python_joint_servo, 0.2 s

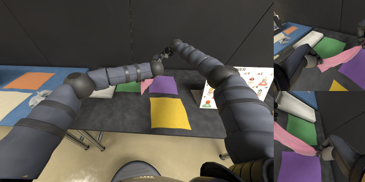R joints 88 31 -84 44 105 -59 -41, 746 -249 179, 8 -3 -100, 68 73 3, 0, tips 13 39 125, 17 52 126, 6 45 63, -10 43 56, -22 41 51. L joints 89 -9 -92 70 46 -96 131, 612 -122 178, 30 -23 -93, -68 -74 -4, 0, tips 15 -43 126, 16 -56 127, 6 -45 63, -11 -43 55, -22 -42 51. Torso joints 686. Base. Head -8 46. Camera 130 -12 579, 69 -10 -72, -14 -99 0
right.servo_j([1.540, 0.540, -1.461, 0.765, 1.839, -1.024, -0.714])
right.gripper.move(0.000)
right.move_thumb(0.013, 0.039, 0.125)
right.move_index(0.017, 0.052, 0.126)
right.move_middle(0.006, 0.045, 0.063)
right.move_ring(-0.010, 0.043, 0.056)
right.move_little(-0.022, 0.041, 0.051)
left.servo_j([1.552, -0.153, -1.599, 1.222, 0.804, -1.680, 2.292])
left.gripper.move(0.000)
left.move_thumb(0.015, -0.043, 0.126)
left.move_index(0.016, -0.056, 0.127)
left.move_middle(0.006, -0.045, 0.063)
left.move_ring(-0.011, -0.043, 0.055)
left.move_little(-0.022, -0.042, 0.051)
torso.move(0.686)
base.move(0.000, 0.000, 0.000)
head.move(-0.141, 0.802)

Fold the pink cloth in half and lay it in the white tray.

right.servo_j([1.538, 0.527, -1.459, 0.740, 1.843, -1.028, -0.727])
right.move_thumb(0.017, 0.061, 0.116)
right.move_index(0.020, 0.030, 0.116)
right.move_ring(-0.010, 0.042, 0.056)
right.move_little(-0.021, 0.041, 0.051)
left.servo_j([1.550, -0.155, -1.600, 1.210, 0.804, -1.674, 2.287])
left.move_thumb(0.017, -0.066, 0.116)
left.move_index(0.021, -0.030, 0.116)
base.move(0.004, 0.000, 0.000)
